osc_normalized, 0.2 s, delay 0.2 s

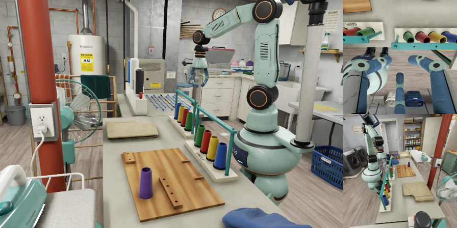R 203 -270 319, 0 1 -100, -48 -88 0, 40, tips 0 -28 146, 25 14 147, -24 14 147. Base. Camera 683 919 525, -26 -92 -29, -97 25 5

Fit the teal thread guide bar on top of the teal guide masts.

done
